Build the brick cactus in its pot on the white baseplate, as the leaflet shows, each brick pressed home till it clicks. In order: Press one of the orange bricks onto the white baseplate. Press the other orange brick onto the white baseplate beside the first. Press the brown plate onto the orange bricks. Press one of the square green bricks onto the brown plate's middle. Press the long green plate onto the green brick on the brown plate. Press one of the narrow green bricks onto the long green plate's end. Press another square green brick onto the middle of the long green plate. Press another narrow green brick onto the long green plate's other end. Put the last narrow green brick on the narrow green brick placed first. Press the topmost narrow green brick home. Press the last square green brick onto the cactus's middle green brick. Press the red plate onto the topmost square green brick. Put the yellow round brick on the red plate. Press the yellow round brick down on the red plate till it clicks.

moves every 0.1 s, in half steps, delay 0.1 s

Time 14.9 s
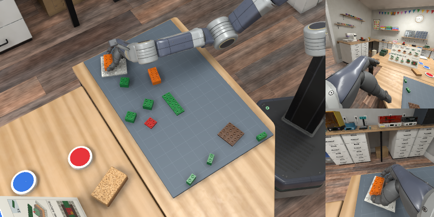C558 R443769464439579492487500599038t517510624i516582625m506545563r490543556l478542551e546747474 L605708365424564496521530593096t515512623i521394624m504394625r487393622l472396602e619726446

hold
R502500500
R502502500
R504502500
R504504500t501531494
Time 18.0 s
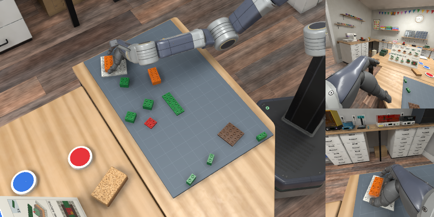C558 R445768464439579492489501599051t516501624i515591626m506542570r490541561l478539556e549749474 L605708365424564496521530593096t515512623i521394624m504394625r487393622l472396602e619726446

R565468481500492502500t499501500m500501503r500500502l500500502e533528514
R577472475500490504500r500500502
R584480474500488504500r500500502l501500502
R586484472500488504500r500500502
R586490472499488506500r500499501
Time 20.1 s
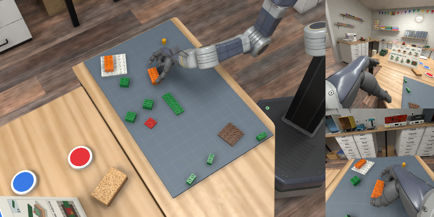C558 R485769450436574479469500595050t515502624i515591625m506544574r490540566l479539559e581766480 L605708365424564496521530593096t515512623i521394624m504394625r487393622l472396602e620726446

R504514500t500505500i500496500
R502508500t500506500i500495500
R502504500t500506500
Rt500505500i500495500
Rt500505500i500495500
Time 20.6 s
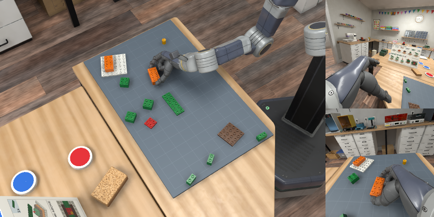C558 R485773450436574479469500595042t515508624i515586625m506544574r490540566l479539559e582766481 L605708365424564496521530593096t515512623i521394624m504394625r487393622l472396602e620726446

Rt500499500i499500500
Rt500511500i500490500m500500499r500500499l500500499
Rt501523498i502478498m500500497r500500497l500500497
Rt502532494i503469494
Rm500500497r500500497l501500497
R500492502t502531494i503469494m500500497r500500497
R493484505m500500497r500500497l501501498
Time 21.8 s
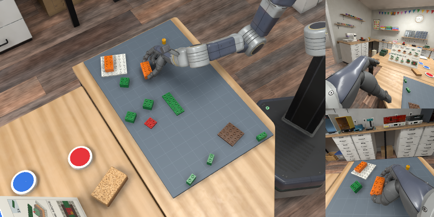C558 R475767455436574482474500597037t514511625i516583626m506544566r490541558l479540553e570762479 L605708365424564496521530593096t515512623i521394624m504394625r487393622l472396602e620726446

R423486535500514500500m500501498r499501499
R432494532500512502500
R442500527500510502500
R455506521500508500500t503531494m500501499r500501499l500501499
R470510515
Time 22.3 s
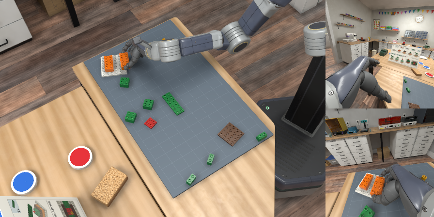C558 R455765463434574490485500599038t514511625i516583626m506545563r490542557l478541551e557755477 L605708365424564496521530593096t515512623i521394624m504394625r487393622l472396602e619726446

R485512508500502502500
R493510505
R500506502
R502502500
R502502500
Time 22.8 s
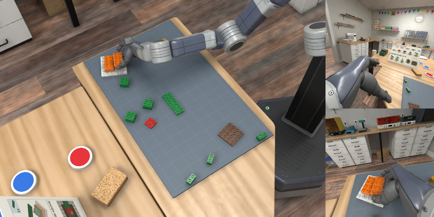C558 R451768465433574491486500599038t515511625i516583626m506546563r490542556l478542551e556755477 L605708365424564496521530593096t515512623i521394624m504394625r487393622l472396602e619726446

hold
hold
hold
R502498500
R500498500500502500500
R498498498
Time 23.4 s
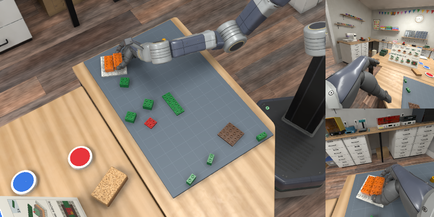C558 R451769465434574491487500599038t515511625i516583626m506546563r490542556l478542551e555755477 L605708365424564496521530593096t515512623i521394624m504394625r487393622l472396602e619726446

R498500498498502500500e490494503
R500500500
R502500502
R504502500
R504504500
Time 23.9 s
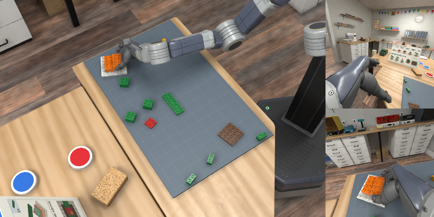C558 R450770465434574491488501599038t515511625i516583626m506546563r490542556l478542551e555754477 L605708365424564496521530593096t515512623i521394624m504394625r487393622l472396602e619726446

hold
R502502500
hold
R502502500
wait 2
R502508500
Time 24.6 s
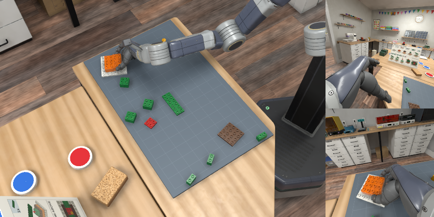C558 R451770465433574491488501599038t515511625i516583626m506546563r490542556l478542551e555754478 L605708365423564496521530593096t515512623i521394624m504394625r487393622l472396602e619726446

R504516500
R504520500
R504526500
R504530500
R504534500
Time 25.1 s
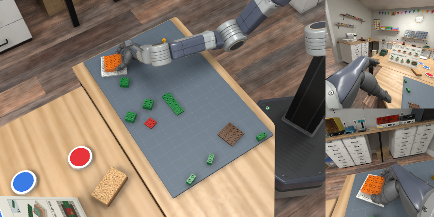C558 R451771465432573491487501599038t518511625i517584626m506546563r490542556l478542551e556755478 L606708365423564496520530593096t515512623i521394624m504394625r487393622l472396602e620726446

R504530500
hold
hold
R502518500t499534492i501466492r500501500
R502510500t499527495i500472495
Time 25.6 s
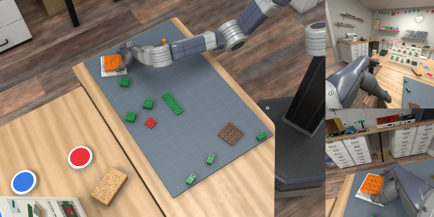C558 R451772465432573491487501599038t519512625i517584626m506546563r490543556l478542551e556755478 L606708365423564496520530593096t515512623i521394624m504394625r487393622l472396602e619726446

R502502500t500509499i500490499r499500500
R504496500t500499500i500501500r500499500
Rt501498500i501502500
Rt501497500i501503500
R504496500t500496500i500503500
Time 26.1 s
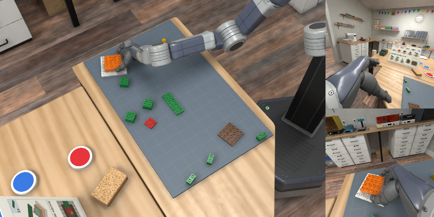C558 R451772465434574491488501599043t519509624i518587626m506546563r490542556l478542551e556755477 L605708365424564496521530593096t515512623i521394624m504394625r487393622l472396602e619726446

R504494500t498492500i498507500m500499505r500499504l500499503
R504484498t497494500i498504500m500498507
R509472495t497497500i498501500m500498507r500499507l501498506
R522462484500496500500t498500500m500500506l501499503
R537456474500494500500m500500504r500499504
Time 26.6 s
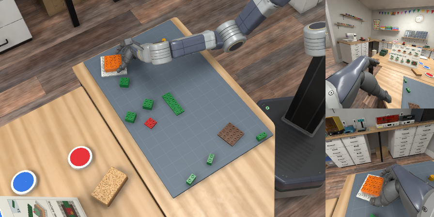C558 R453767463434574490487501599050t516502625i515591626m506543571r490541563l478540556e556755477 L605708365424564496521530593096t515512623i521394624m504394625r487393622l472396602e619726446

R557460460500492498500m500500503r500500502l500500502
R571464448502488498500r500500502
R577472443502486500500e527516497
R579480443500486498500l500500502e526514499
R579484443500484498500e529514495
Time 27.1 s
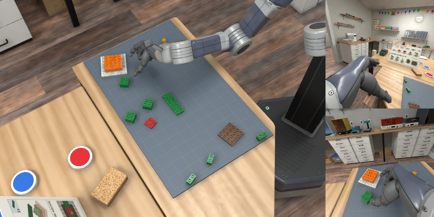C558 R471758449436575484476501597050t515502625i515591626m506543574r490540566l478539558e562759476 L605708365424564496520530593096t515512623i521394624m504394625r487393622l472396602e619726446

R579488441500482498500e529514493
R579490441500484498500e527512493
R579492443500484498500e523510493
R579496443502482498500e521508494
R579498443502482498500
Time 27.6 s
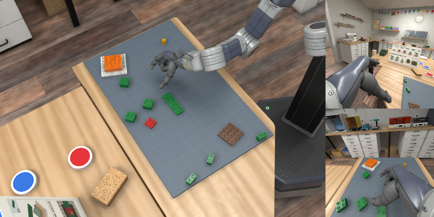C558 R493756433441576474460500592050t515502625i515591626m506543574r490540566l478540560e570762474 L605708365424564496521530593096t515512623i521394624m504394625r487393622l472396602e620726446

R579498441500484498500
R579498441500484498500
R579500441500482498500
R579502443500482498500
R579504443502484498500
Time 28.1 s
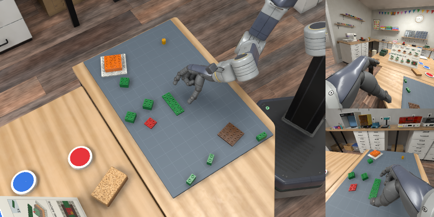C558 R514756416447577465446501584050t515502625i515591626m506543574r490540566l478540560e574763471 L605708365424564496521530593096t515512623i521394624m504394625r487393622l472396602e620726446

R579506443502484498500
R579508441500482498500
R579510443500484498500e527502473
R577514443502484500500e542504469
R577516443502484500500e540504470
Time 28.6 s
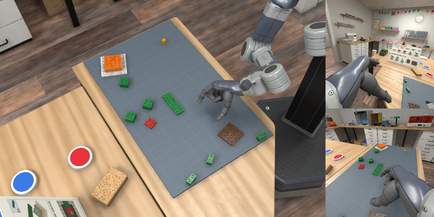C558 R536759400453579459434500575050t515502625i515591626m506543574r490540566l478540560e580764464 L605708365424564496521530593096t515512623i521394624m504394625r487393622l472396602e620726446

R568518450500488498500e529500477
R555520460500490498500e518498482
R538522472
R524522483
R513514493500498500500
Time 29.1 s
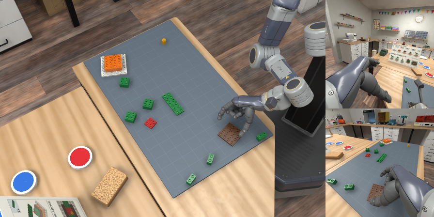C558 R549765390457579457429500570050t515502625i515591626m506543574r490540566l478540560e585764460 L605708364424564496520530593096t515512623i521394624m504394625r487393622l472396602e620726446

R506508499
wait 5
R500500502
hold
hold
hold
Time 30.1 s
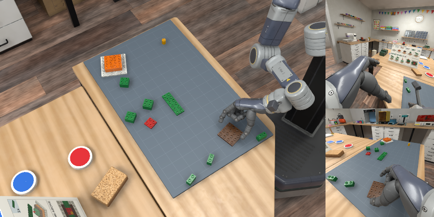C558 R549767390457579456428500570050t515502625i515591626m506543574r490540566l478540560e585764460 L605708365424564496521530593096t515512623i521394624m504394625r487393622l472396602e620726446

R502506502498500500500
R502514502
R502522502
R502528500
R500522500
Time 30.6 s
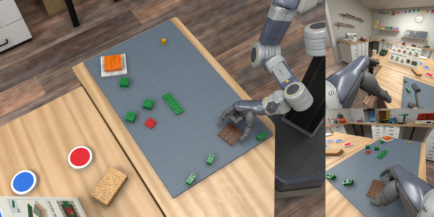C558 R550771390457579456428500570050t515502625i515591626m506543574r490540566l478540560e586765463 L605708365424564496521530593096t515512623i521394624m504394625r487393622l472396602e620726446

R502514500t500504500i500497500
R502508502
R502506502t500504500i500496500
Rt500504500i500496500
Rt500504500i500496500
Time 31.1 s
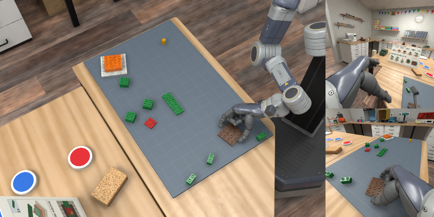C558 R549774390457579456428500570043t515507625i515586626m506543574r490540566l478540560e587765464 L605708365424564496521530593096t515512623i521394624m504394625r487393622l472396602e620726446

Rt500504500i500496500
Rt500504500i500496500
Rt500499500i500496500
Rt500503500
Rt500507500i500494500m500500498r500500498l501500498
Rm500500497r500500497
Rt500508499i500494499m500500497r500500497l501500497
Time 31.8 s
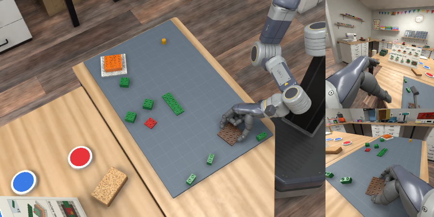C558 R549774390457579456428500570037t516511625i515582626m506543572r490540564l479540558e587765464 L605708365423564496521530593096t515512623i521394624m504394625r487393622l472396602e620726446

Ri500493499m500500497r500500497
Rt499507499i500492499r500501498l500501498
Rt499507500i500492500m500500498r500501498
hold
Rt499507500i500493500
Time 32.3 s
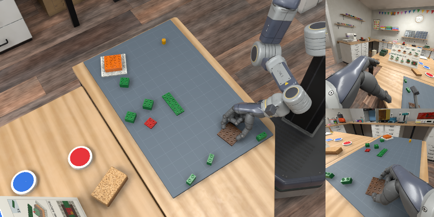C558 R550773390457579456428500570029t516516624i515576626m506543568r490541561l479541555e587765464 L605708365423564496520530593096t515512623i521394624m504394625r487393622l472396602e620726446

hold
Rt499508499i500492499
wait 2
R498496504
R489488509
R473480521500504500500t500509499i501491499
R460476532500506500500t500510499i501490499m500501499r500501499l500500499
R443476544500510500500t500512498i501489498m500501498r500501498l500500498
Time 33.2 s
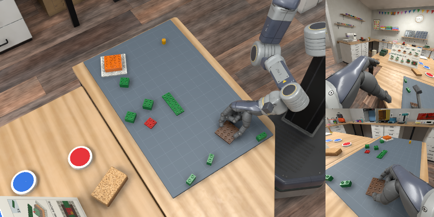C558 R545771393457579457429500571028t515516624i515576626m506543568r490541561l479541555e586765465 L605708364424564496521530593096t515512623i521394624m504394625r487393622l472396602e620726446

R427478554500512502500t501513498i501487498m500501498
R420480561500514502500
R418482561500516500500t501515497i502485497m500500498r499501498l500501498
R418484561500518500500
R416486561500518502500m500500497r500501498
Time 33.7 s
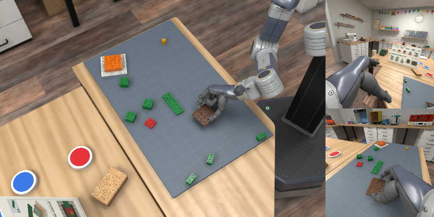C558 R524765408452579462439500579029t515517624i516576626m506545565r490543558l478541552e585766469 L605708365423564496521530593096t515512623i521394624m504394625r487393622l472396602e620726446

R416486561500518502500
R418488563500518502500
R418488563500518500500
R416488561500518500500
R416490561500518502500
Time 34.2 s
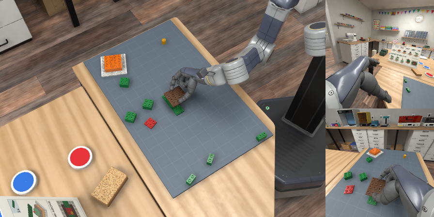C558 R500762425446579471453500588029t515516624i516576626m506545563r490543557l478542552e580764468 L605708365424564496521530593096t515512623i521394624m504394625r487393622l472396602e620726446

R418492561500518502500e460488495
R418492561500518502500
R416492561500518500500
R416494561500518500500
R418494561500518502500
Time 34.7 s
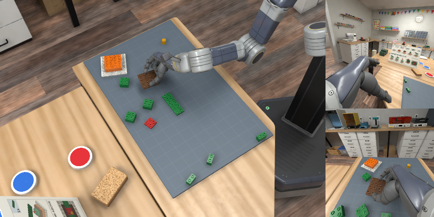C558 R476761442442579480469501595029t515516624i516576626m506545563r490543557l478542552e568760466 L605708365424564496521530593096t515512623i521394624m504394625r487393622l472396602e619726446

R418496561500518502500
R419498559500516502500
R427502554500514500500
R440504547500512500500
R454504535500508502500
